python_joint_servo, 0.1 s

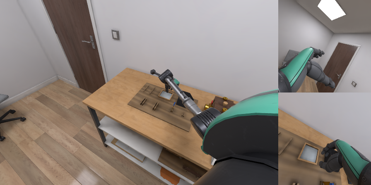R joints 28 30 -3 63 -10 -73 66, 533 -553 122, 4 -9 -99, 31 -94 10, 23, tips 15 28 124, 23 66 126, 6 66 125, -10 40 66, -21 39 60. L joints 22 44 54 115 82 -73 47, 381 460 681, 69 -71 -15, -69 -58 -43, 96, tips 15 12 123, 21 -106 124, 4 -106 125, -13 -107 122, -28 -104 102. Torso joints 419. Base. Head -30 41. Camera 76 -42 666, 65 -37 -66, -50 -87 0
right.servo_j([0.491, 0.529, -0.057, 1.106, -0.174, -1.266, 1.159])
right.gripper.move(0.023)
right.move_thumb(0.015, 0.028, 0.124)
right.move_index(0.023, 0.066, 0.126)
right.move_middle(0.006, 0.066, 0.125)
right.move_ring(-0.010, 0.040, 0.066)
right.move_little(-0.021, 0.039, 0.060)
left.servo_j([0.377, 0.764, 0.936, 2.008, 1.424, -1.282, 0.824])
left.gripper.move(0.096)
left.move_thumb(0.015, 0.012, 0.123)
left.move_index(0.021, -0.106, 0.124)
left.move_middle(0.004, -0.106, 0.125)
left.move_ring(-0.013, -0.107, 0.122)
left.move_little(-0.028, -0.104, 0.102)
torso.move(0.419)
base.move(0.000, 0.000, 0.000)
head.move(-0.520, 0.717)

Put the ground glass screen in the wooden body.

right.servo_j([0.493, 0.520, -0.095, 1.051, -0.161, -1.138, 1.098])
right.gripper.move(0.024)
right.move_thumb(0.015, 0.027, 0.124)
right.move_little(-0.021, 0.039, 0.059)
left.servo_j([0.377, 0.764, 0.935, 2.007, 1.424, -1.282, 0.823])
head.move(-0.517, 0.715)
